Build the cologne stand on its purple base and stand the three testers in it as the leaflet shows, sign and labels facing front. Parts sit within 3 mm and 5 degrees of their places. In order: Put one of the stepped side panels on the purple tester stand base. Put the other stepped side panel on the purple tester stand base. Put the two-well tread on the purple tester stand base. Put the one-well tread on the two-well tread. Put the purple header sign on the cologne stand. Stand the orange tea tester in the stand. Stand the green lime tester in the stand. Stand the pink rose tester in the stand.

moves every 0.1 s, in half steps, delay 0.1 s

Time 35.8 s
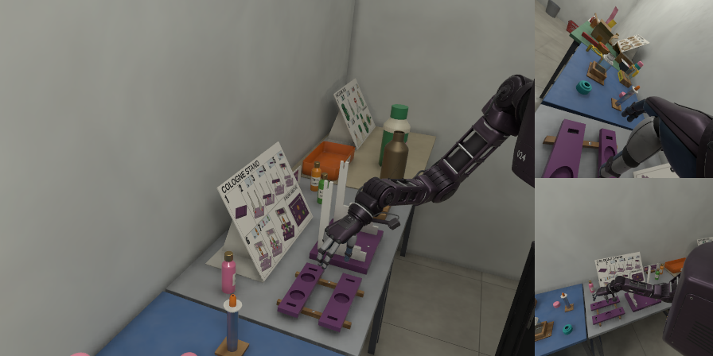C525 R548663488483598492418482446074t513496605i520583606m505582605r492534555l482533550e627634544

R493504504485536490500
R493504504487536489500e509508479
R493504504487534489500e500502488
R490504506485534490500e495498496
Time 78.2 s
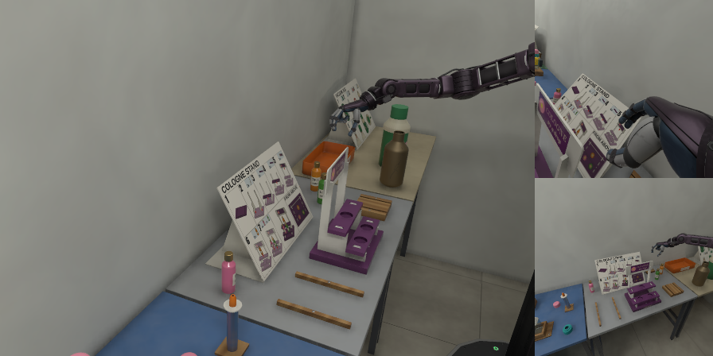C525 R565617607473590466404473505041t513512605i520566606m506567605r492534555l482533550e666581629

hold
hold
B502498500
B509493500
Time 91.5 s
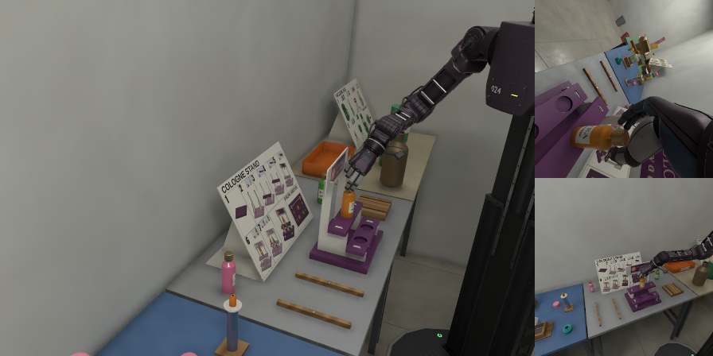C525 R570647566462591518457500410034t512516604i520563606m505562605r491534552l482534547e633603634

R512450498l500500501
R519438501500504500500t500496500i500504500m500504501r500500502
R533454529497514502500r500500502l500500501
R547484563496526505500m500504500
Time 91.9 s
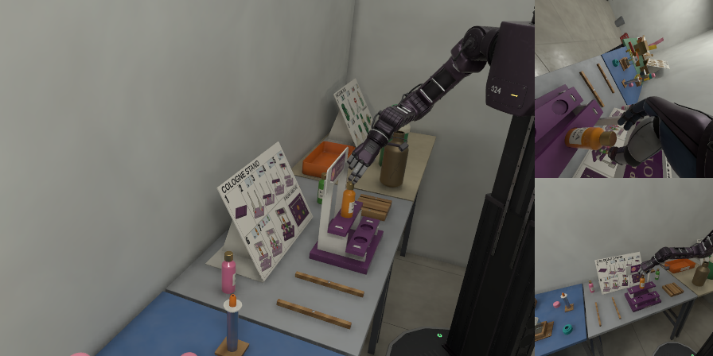C525 R573637566462591518455499411037t512515605i520564606m506564605r491534554l481534549e634601638

R553514585497534506500
R551534593500540507500
R545550594503540505500
R538556594505540504500
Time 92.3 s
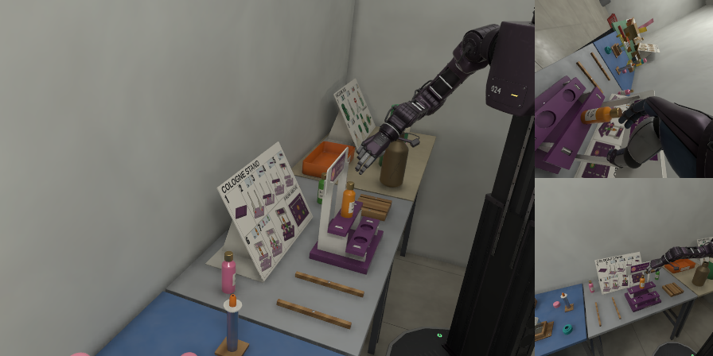C525 R582639581463590524438495422041t512512605i520566606m506567605r491534555l481534549e648599645

R524554594505540501500
R511550595505540501500
R487542595503542501500
R465532592501542497500
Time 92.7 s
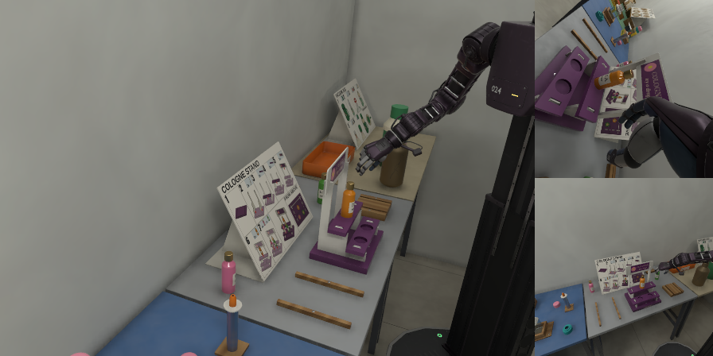C525 R587650603471589536417496445042t512512605i520566606m506567605r491534555l481534549e666598646

R441524587501540497500
R426522584502540496500
R418522582502540496500
R416522578502540496500
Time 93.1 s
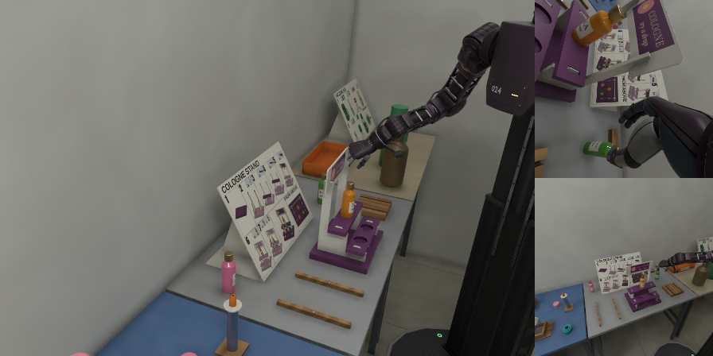C525 R578655619482589542406497467042t512512604i520566606m506567605r491534555l481534549e662600644

R426522568503534498500
R436524557503528498500
R459526537503518498500
R480526521
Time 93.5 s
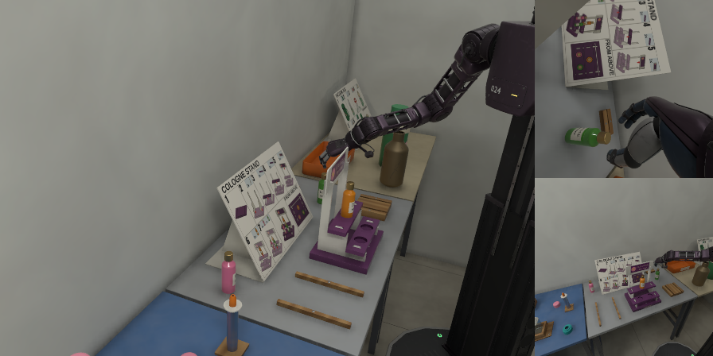C525 R562660636496589546400500492042t512512605i520566606m506567605r491534555l481534549e647604638

R495520507501502502500
hold
R502502499
hold
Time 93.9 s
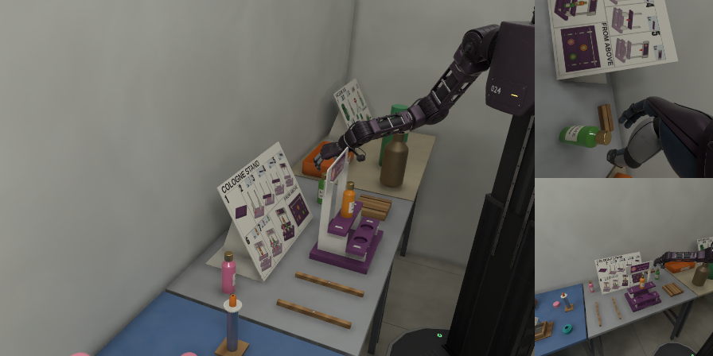C525 R560663638497588547400500494042t512512605i520566606m506567605r491534555l481534549e647605637

hold
hold
R499510498t501503500i500499500m500499500l501499501
R498522501t501508499i500496499m500497499r500500499l501499500
R498532504t500506500i500495500m500495500r500500501l501499501
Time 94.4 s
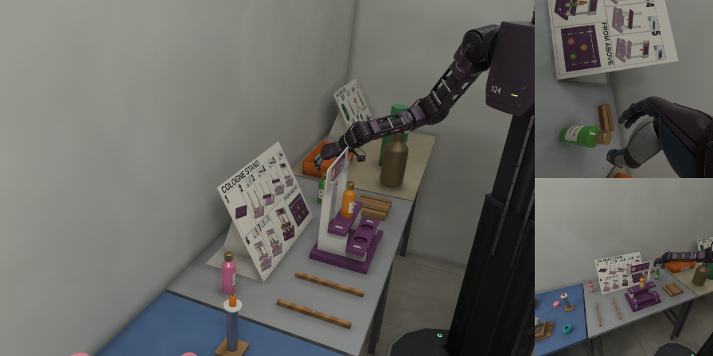C525 R560665638497588547400500494040t512513604i520566606m506566605r492534555l482533550e646606636

R499536505t500505500i500495500
R500530504t500503500i500495500m500496500r500500501
R501520502t500503500i500495500m500496500
R501512502t500503500i500495500m500496500
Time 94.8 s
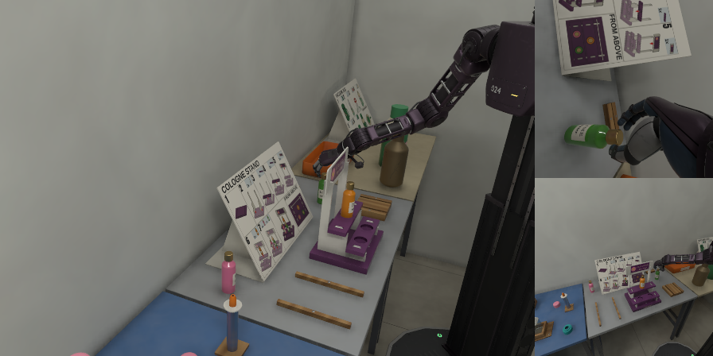C525 R560671639497588547400500494029t513519604i520561605m506562605r492533556l482532550e645607634

Rt500503500i500495500m500496500
R500502500t500503500i500495500m500496500
Rt500504500i500495500m500496500
Ri500495500m500496500
